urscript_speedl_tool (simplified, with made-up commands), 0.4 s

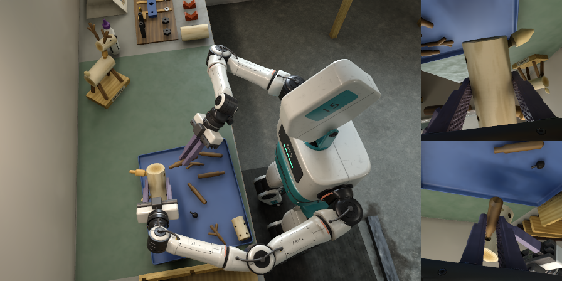R -107 1128 494, -56 69 -45, 47 -18 -86, 16. L -204 1160 420, -14 49 86, -99 -6 -13, 62. Base. Camera 1324, -1 89 45, 100 1 0

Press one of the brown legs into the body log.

right: speedl(in_tool([-0.017, 0.001, 0.015, -0.01, 0.00, 0.02]), a=5)
right: rq_move(254)
left: speedl(in_tool([0.002, -0.001, 0.001, 0.00, 0.00, -0.01]), a=5)
left: rq_move(151)
set_base([0.000, 0.000, 0.000])
